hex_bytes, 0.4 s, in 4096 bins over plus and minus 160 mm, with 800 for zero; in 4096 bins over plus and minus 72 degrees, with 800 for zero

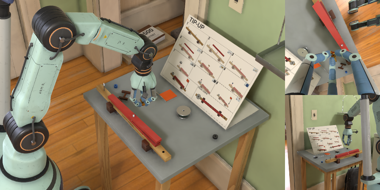R 7 1129 1174, 1 100 0, -90 1 44, 11, tips 0 -11 147, 13 8 147, -12 7 147. Base. Camera 1274, 0 68 73, 100 0 0

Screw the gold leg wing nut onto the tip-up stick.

8ED9548FD8007FA82DFFF800800800800800800800800800800800800
